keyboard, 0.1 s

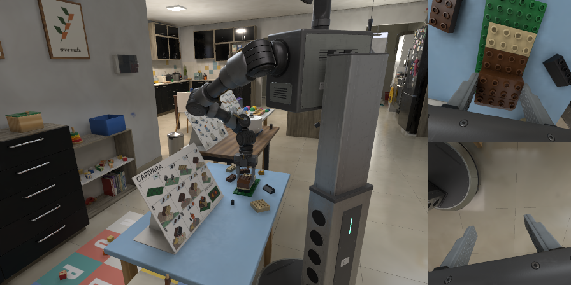R 652 478 1338, 0 100 0, 22 0 98, 74. L 143 550 1143, 0 100 0, 92 0 -39, 62. Base. Camera 619, -1 30 95, 100 3 0

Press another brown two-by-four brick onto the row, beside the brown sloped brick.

L> z12
